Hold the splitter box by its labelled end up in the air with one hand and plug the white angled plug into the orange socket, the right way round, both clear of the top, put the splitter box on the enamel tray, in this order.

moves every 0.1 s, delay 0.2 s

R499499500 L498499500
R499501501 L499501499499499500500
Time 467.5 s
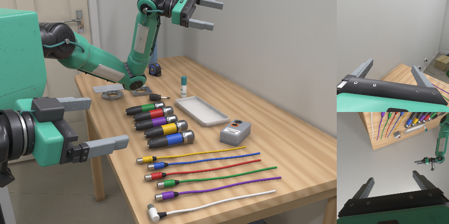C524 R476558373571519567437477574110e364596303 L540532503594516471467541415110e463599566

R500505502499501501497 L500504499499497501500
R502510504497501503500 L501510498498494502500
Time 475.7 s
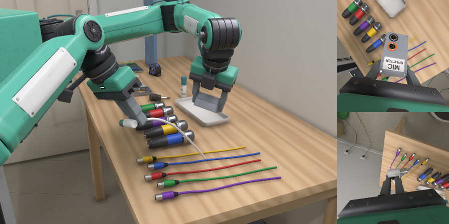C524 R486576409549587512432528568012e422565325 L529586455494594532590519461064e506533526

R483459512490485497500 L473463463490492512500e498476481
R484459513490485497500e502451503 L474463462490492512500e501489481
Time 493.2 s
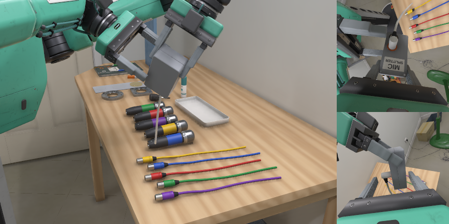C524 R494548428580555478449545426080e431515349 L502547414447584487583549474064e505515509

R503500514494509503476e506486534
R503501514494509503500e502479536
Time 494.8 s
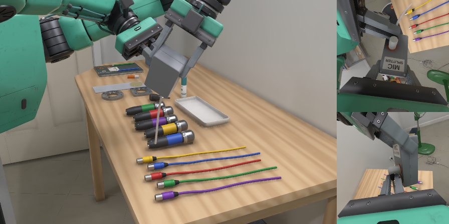C524 R502553434569557456432531434011e434503372 L502547414447584487583549474064e505515509

R499498501
R499498502
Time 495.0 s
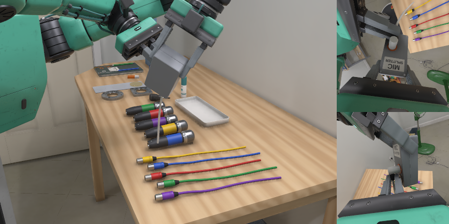C524 R502553434569557456432531434011e434503372 L502547414447584487583549474064e505515509

R499498502
R499498502
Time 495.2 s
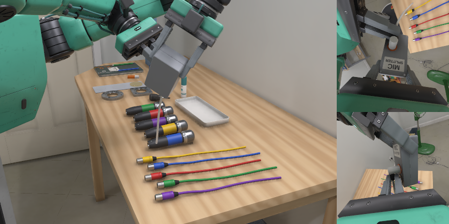C524 R502553434569557455432531434011e434503372 L502547414447584487583549474064e505515509

R499498502
hold
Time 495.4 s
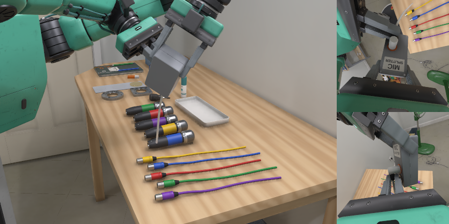C524 R502553434569557455431531434011e434503372 L502547414447584488583549474064e505515509

hold
R499498501
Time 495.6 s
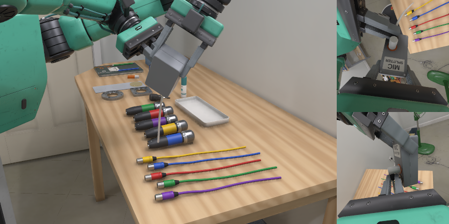C524 R502553434569557455431531434011e434503372 L502547414447584488583549474064e505515509

hold
hold
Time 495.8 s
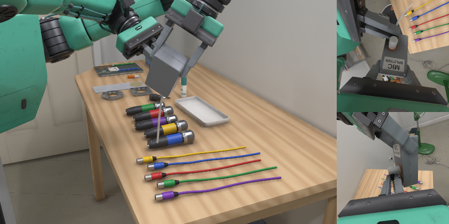C524 R502553434569557455431531434011e434503372 L502547414447584488583549474064e505515509

R498499500
R497500499500499500510
R497500499500499500508
R497499499
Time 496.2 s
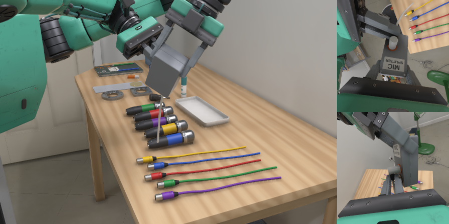C524 R502553434569557455431531434011e434503372 L502547414447584488583549474064e505515509

R495496501
R491492504
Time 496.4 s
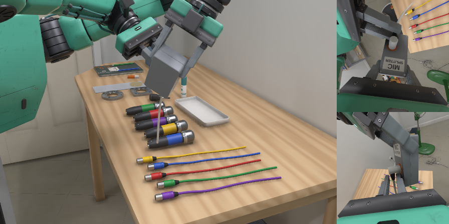C524 R502553434569557456432531434019e434503372 L502547414447584487583549474064e505515509

R484488507
R477485508500500500520
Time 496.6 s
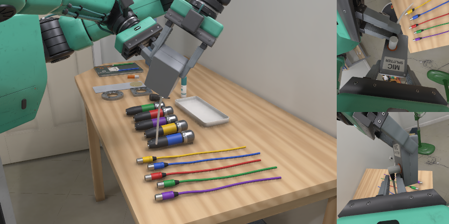C524 R501553434569557456432531434019e434502372 L502547414447584487583549474064e505515509

R471486502e491486498
R467488494500500500535e484477493 L498498501
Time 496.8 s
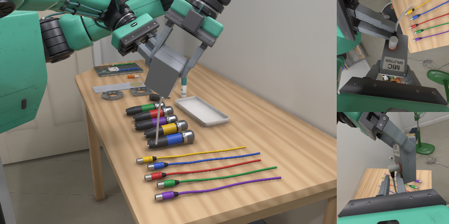C524 R498550436569558456432531434019e433501373 L502547414447584487583549474064e505515509

R464491486e481475487 L499498504500502499500
R462493481500501500534e476472485 L501499511500505497500
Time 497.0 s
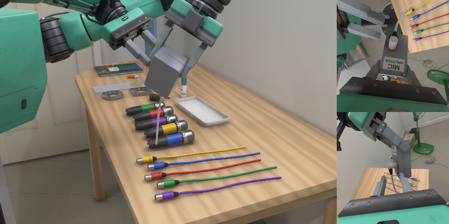C524 R494548437569557456432531433039e431497372 L502547414447584487583549474064e505515509

R462494479e476476483 L503499520499508495500
R465495481500501500513 L503499528497511494500
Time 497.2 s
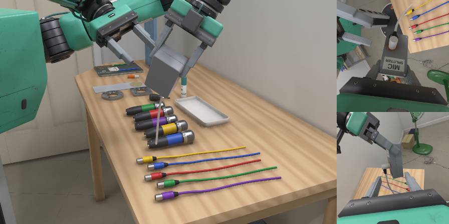C524 R487546435569557456432531433066e426491370 L502547414447584487583549474064e505515510

R473497486 L505499534497514493500
R483497491 L507500537498515492500
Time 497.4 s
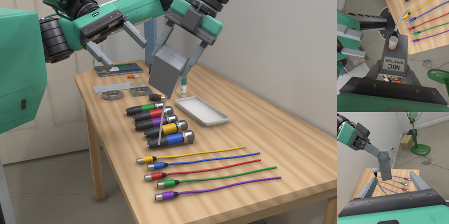C524 R479544431569557456432531434094e421485366 L502548417449585489583546469064e504516513

R491498495 L507500538497516491500
L506499538497516491500
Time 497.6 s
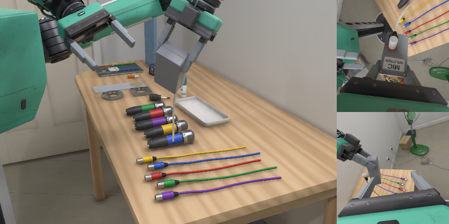C524 R472544427569557456432531434100e418484363 L503548424453588491582540460064e504517518

L506498538497516491500
L506499537497515491500
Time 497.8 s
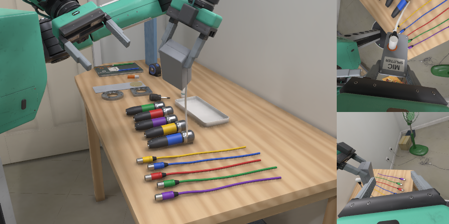C524 R469543425569557456432531434100e417483362 L506548435460591495578532447064e502518525

L506499536497515491500e489506529
L507499536497516491500e488506529
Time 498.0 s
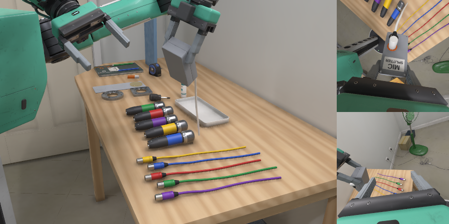C524 R469543425569557456432531434100e417483362 L507548441464593496575526439064e500519531

R498499499 L507498537498516490500
L506498537497515490500
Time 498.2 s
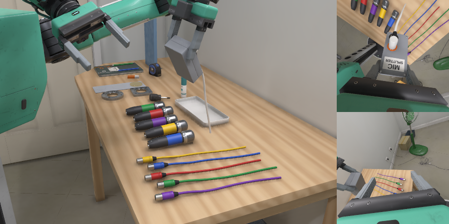C524 R469543425569557456432531434100e417483362 L509549452472596498567517428064e498521538

L506499536497515491500
L507499536497516491500
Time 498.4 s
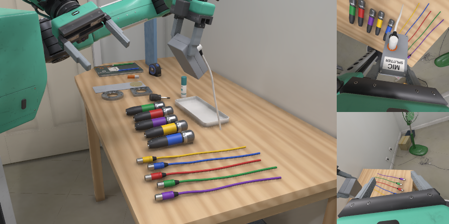C524 R469543425569557456432531434100e417483362 L511549460479598498558511419064e495523545

L507499535497516491500
L506500535497515491500
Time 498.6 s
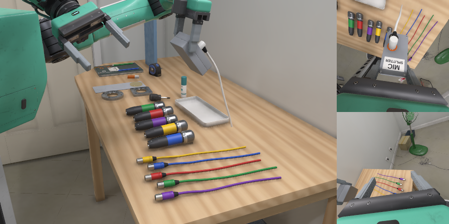C524 R469543425569557456432531434100e417483362 L513549467485599498552506415064e492526552

L506503535497515491500
L507506534497515491500
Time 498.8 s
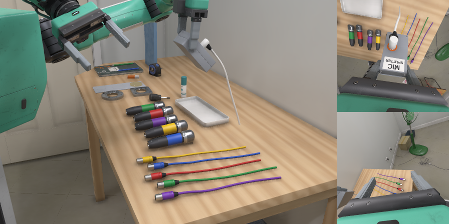C524 R469543425569557456432531434100e417483362 L515549477493600496538499407064e488530558

L508510534497516490500
L509513533497516490500
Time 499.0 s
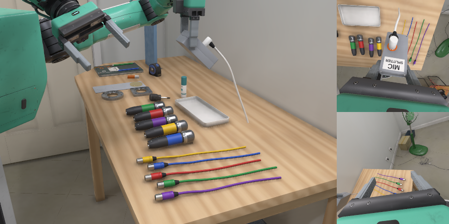C524 R469543425569557456432531434100e417483362 L517550485499600494526494404064e483534565

L509515532497515491500
L509516532497515491500
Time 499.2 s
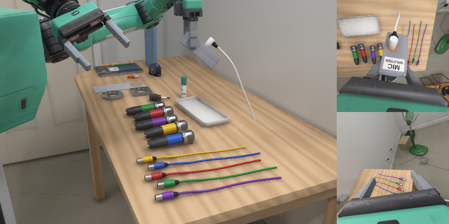C524 R469543425569557456432531434100e417483361 L519553493506599491514490401064e477539571

L509516532496516490500
L509515532496516490500
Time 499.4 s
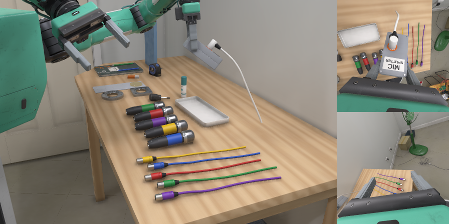C524 R469543425569557456432531434100e417483361 L521557500511599487501487401064e471543577

L508515532496515490500e466524517
L508516532496515490500
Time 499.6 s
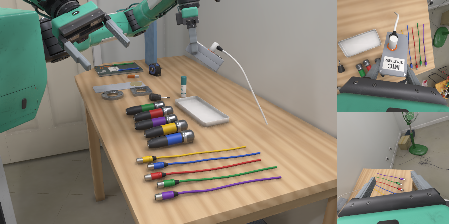C524 R469543425569557456432531434100e417483361 L524561507516597483488485402064e463548582

L509516532497516491500
L509516532497516491500
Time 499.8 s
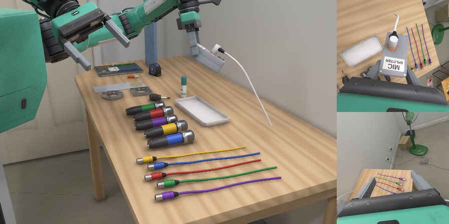C524 R469543425569557456432531434100e417483361 L526565515521595478475483405064e456553586

L508515531496516490500
L508514532496515490500e475518506
